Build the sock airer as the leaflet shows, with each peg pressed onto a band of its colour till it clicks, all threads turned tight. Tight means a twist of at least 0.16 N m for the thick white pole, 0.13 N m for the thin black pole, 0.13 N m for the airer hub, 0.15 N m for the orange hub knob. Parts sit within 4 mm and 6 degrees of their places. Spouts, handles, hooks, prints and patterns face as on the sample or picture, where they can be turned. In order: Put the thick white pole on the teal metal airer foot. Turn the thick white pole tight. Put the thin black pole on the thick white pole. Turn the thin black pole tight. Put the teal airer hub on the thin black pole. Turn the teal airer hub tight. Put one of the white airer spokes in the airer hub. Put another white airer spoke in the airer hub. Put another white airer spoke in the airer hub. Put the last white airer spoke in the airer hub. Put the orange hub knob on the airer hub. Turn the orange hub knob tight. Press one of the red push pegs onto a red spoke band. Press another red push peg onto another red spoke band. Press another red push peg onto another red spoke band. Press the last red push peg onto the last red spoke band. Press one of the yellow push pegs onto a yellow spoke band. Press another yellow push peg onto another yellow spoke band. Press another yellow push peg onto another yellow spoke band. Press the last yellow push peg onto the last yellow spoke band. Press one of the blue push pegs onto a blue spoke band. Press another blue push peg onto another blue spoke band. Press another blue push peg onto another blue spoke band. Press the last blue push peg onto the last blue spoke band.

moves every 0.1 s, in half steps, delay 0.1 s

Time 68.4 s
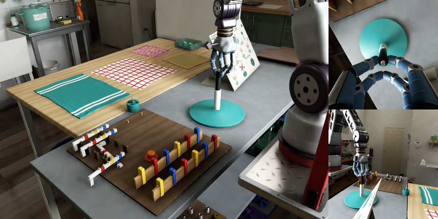C530 R557614524500600500459500591014t518486646i518515646m482504642r482495642e580486460

R501498484499618499500
R496498484501616499500t500532481i500455469m500467475r500533476
R493498484501616499500
R490498487500618500500
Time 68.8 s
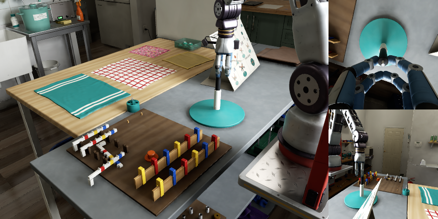C530 R557614520500600500541500591014t518485646i518515646m482504642r482495643e580485458

R487500490500618500500
R484500493500616500500
R484498496500616500500
R483498500500618500500
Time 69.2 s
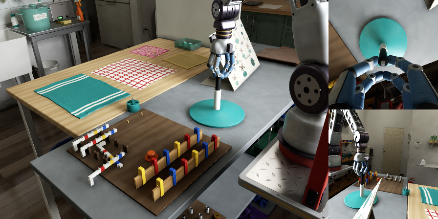C530 R554614518500600500598500520014t518485646i518515646m482504642r482495643e579484456

R483500503499618499500
R483500506499618499500
R486500508501612499500
R489500508501594499500
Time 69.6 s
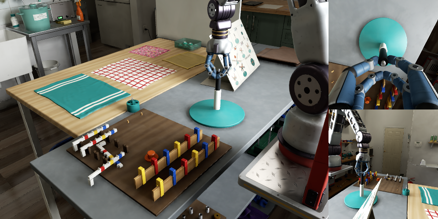C530 R551614518500600500585500448014t518486646i518515646m482504642r482495643e578485457

R492500508500570500500
R497498506500538500500
R500498503500514500500t501529483i499458473m500470479r500530479
Rt501525487i499464479m500476485r500524485
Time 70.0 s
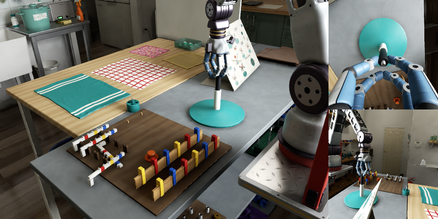C530 R549614520500600500556500417014t518486646i518515646m482504642r482495643e577486458

Rt500528485i499461476m500472482r500528482
Rt500523489i499467482m500477486r500523486
R500500500500496500500t500508497i500488496m500491496r500509496
R501500499500492500500t500499500i500500501m500499500r500500501
